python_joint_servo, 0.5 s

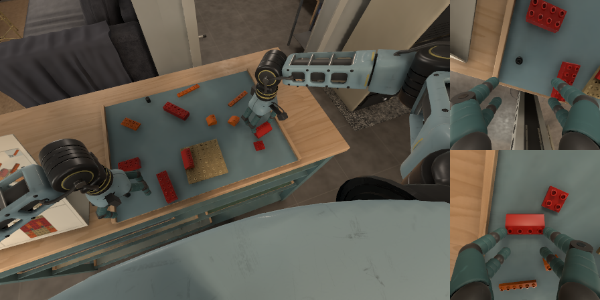R joints 73 56 -98 99 -103 71 119, 457 -263 871, 0 0 -100, -29 96 0, 55, tips 19 -35 131, 19 36 131, -19 33 131, -19 -33 131. L joints 38 58 -63 134 -122 94 -3, 319 179 916, 0 0 -100, 32 -95 0, 80, tips 18 48 131, 19 -48 131, -19 -48 131, -19 48 131. Torso joints 765. Base. Head -19 63. Camera 113 -21 1445, 43 -15 -89, -33 -95 0
right.servo_j([1.281, 0.979, -1.703, 1.733, -1.804, 1.237, 2.077])
right.gripper.move(0.055)
right.move_thumb(0.019, -0.035, 0.131)
right.move_index(0.019, 0.036, 0.131)
right.move_middle(-0.019, 0.033, 0.131)
right.move_ring(-0.019, -0.033, 0.131)
left.servo_j([0.662, 1.006, -1.094, 2.344, -2.124, 1.643, -0.048])
left.gripper.move(0.080)
left.move_thumb(0.018, 0.048, 0.131)
left.move_index(0.019, -0.048, 0.131)
left.move_middle(-0.019, -0.048, 0.131)
left.move_ring(-0.019, 0.048, 0.131)
torso.move(0.765)
base.move(0.000, 0.000, 0.000)
head.move(-0.333, 1.097)

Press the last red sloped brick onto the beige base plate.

right.servo_j([1.298, 1.034, -1.690, 1.810, -1.827, 1.228, 2.105])
right.gripper.move(0.069)
right.move_thumb(0.019, -0.043, 0.131)
right.move_index(0.019, 0.043, 0.131)
right.move_middle(-0.019, 0.042, 0.131)
right.move_ring(-0.019, -0.042, 0.131)
left.servo_j([0.662, 1.006, -1.095, 2.345, -2.124, 1.643, -0.047])
